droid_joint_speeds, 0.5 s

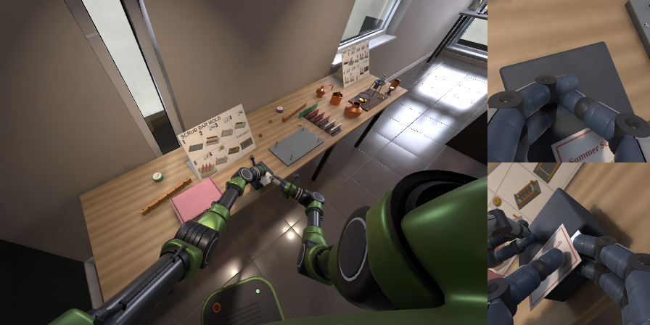R joints 39 6 61 99 -88 24, 572 -342 80, 88 28 -37, -4 -75 -66, 8, tips 0 -13 145, 12 12 147, -12 12 147. L joints -40 36 38 61 -26 68, 643 -274 95, 59 -25 -77, -13 -97 22, 0, tips 0 -2 141, 12 0 144, -12 1 144. Torso joints 697. Base. Camera 106 -26 916, 59 -19 -79, -31 -95 0

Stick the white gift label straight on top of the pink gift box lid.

[0.00, 0.01, -0.01, 0.00, 0.00, 0.00, 1.00, 0.000, 0.012, -0.002, 0.000, -0.011, -0.001, 0.000, -0.011, 0.000, 0.00, 0.01, -0.03, 0.03, 0.01, -0.04, 1.00, 0.000, 0.003, 0.002, 0.000, 0.000, 0.000, 0.000, -0.003, 0.002, 0.000, 0.000, 0.000, 0.000]
